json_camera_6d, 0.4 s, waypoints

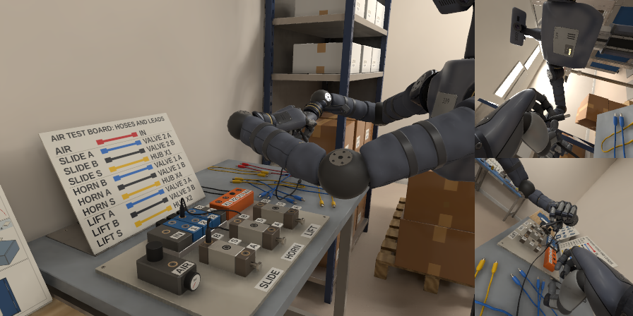R 198 -32 1139, -27 96 -2, -55 -17 -82, 14, tips 17 26 106, 17 68 107, 6 43 74, -10 40 66, -21 39 59. L 191 -64 1001, 47 33 82, -80 56 23, 1, tips 17 -35 107, 19 -56 109, 7 -45 63, -10 -43 56, -22 -42 51. Base. Camera 1251, 0 -97 -25
{"right": {"position": [0.198, -0.032, 1.139], "rotation": [0.792, 0.205, -0.575, -0.549, -0.174, -0.818], "gripper": 0.014, "thumb": [0.017, 0.026, 0.106], "index": [0.017, 0.068, 0.107], "middle": [0.006, 0.043, 0.074], "ring": [-0.010, 0.040, 0.066], "little": [-0.021, 0.039, 0.059]}, "left": {"position": [0.191, -0.064, 1.001], "rotation": [0.381, 0.757, -0.531, -0.795, 0.561, 0.229], "gripper": 0.001, "thumb": [0.017, -0.035, 0.107], "index": [0.019, -0.056, 0.109], "middle": [0.007, -0.045, 0.063], "ring": [-0.010, -0.043, 0.056], "little": [-0.022, -0.042, 0.051]}, "base": [0.000, 0.000, 0.000]}

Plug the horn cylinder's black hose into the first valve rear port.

{"right": {"position": [0.204, -0.023, 1.163], "rotation": [0.560, 0.211, -0.801, -0.826, 0.066, -0.560], "gripper": 0.015, "thumb": [0.017, 0.026, 0.106], "index": [0.017, 0.068, 0.107], "middle": [0.006, 0.043, 0.074], "ring": [-0.010, 0.040, 0.066], "little": [-0.021, 0.040, 0.059]}, "left": {"position": [0.191, -0.064, 1.001], "rotation": [0.381, 0.757, -0.531, -0.795, 0.561, 0.229], "gripper": 0.000, "thumb": [0.019, -0.052, 0.096], "index": [0.023, -0.039, 0.097], "middle": [0.007, -0.045, 0.063], "ring": [-0.010, -0.043, 0.056], "little": [-0.021, -0.041, 0.052]}, "base": [0.000, 0.000, 0.000]}
